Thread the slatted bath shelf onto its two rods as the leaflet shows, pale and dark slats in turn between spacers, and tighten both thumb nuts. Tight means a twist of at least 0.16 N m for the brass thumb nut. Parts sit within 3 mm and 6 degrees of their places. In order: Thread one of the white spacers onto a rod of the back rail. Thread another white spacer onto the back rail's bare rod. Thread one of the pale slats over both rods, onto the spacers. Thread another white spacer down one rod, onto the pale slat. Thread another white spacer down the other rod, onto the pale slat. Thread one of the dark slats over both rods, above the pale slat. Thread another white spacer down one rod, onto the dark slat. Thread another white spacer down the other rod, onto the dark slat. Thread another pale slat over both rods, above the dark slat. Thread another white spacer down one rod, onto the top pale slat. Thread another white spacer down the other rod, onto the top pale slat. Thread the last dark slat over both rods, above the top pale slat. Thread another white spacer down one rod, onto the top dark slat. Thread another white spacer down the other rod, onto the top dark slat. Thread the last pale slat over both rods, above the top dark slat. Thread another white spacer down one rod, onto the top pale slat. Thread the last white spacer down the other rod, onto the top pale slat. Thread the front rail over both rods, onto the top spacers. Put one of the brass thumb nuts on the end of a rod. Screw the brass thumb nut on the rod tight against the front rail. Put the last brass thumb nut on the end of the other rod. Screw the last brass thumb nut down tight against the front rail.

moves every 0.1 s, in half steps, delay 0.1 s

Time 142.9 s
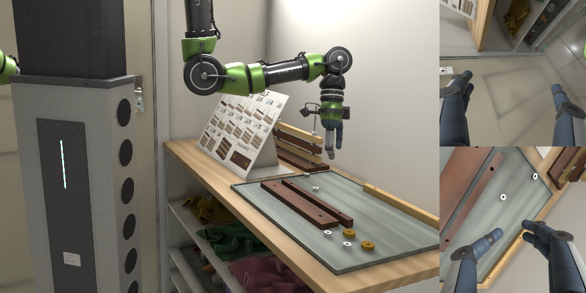C516 R581585525519594530539465585031t500475645i512523646m488523646e491532518 L398604584534564569472577442126t500575645i512426647m488426647e353507491

R507572358499564515500
R502562355493566512500
R496554357489566512500
R493540375488558509500
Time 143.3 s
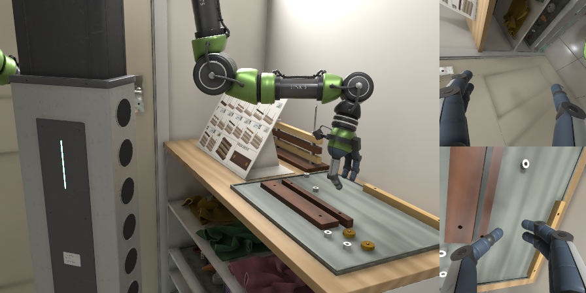C516 R583597501520595523571470564031t500475645i512523646m488523646e499531516 L398604584534564569472577442126t500575645i512426647m488426647e353507491

R493528400489546508500
R494516435490530506500
R496508461493518505500
R496502477495512502500
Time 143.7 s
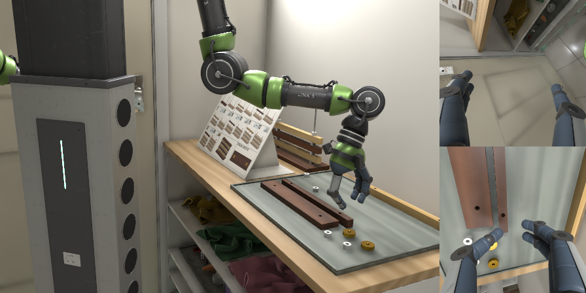C516 R582602485520597512586477546031t500475645i512523646m488523646e505530512 L398604584534564569472577442126t500575645i512426647m488426647e353507491

R498502483496508503500
R497502485497508501500
R498502487497506501500
R498502492
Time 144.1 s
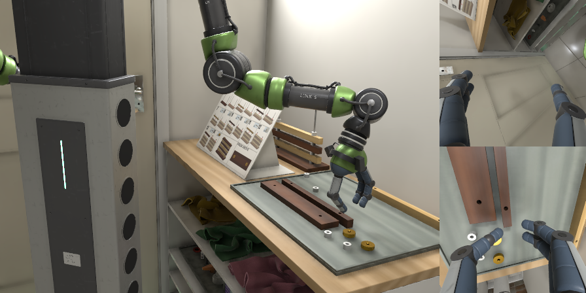C516 R582603481519598509589479541031t500475645i512523646m488523646e506529511 L398604584534564569472577442126t500575645i512426647m488426647e353507491

R498500495
R498498499500502500500
hold
hold
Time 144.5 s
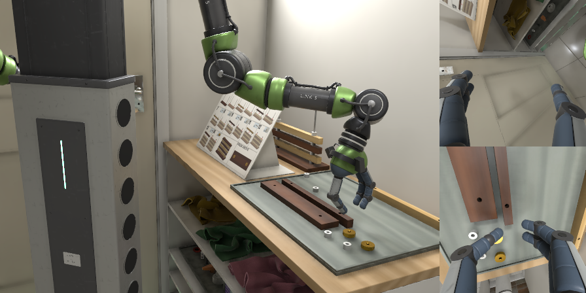C516 R582603480519598508589479540031t500475645i512523646m488523646e506529511 L398604584534564569472577442126t500575645i512426647m488426647e353507491

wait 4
R498500504
hold
hold
hold
R499522502
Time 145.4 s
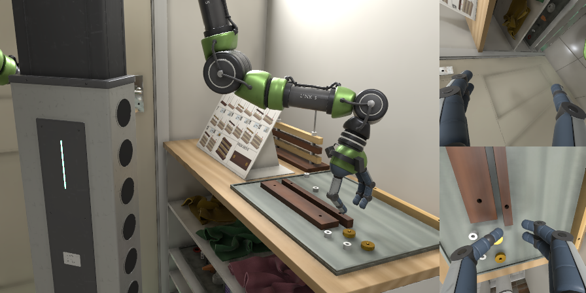C516 R582603481519598508589479540031t500475645i512523646m488523646e506529511 L398604584534564569472577442126t500575645i512426647m488426647e353507491

R496544503
R496552503
R499544502
R508526507500498500500
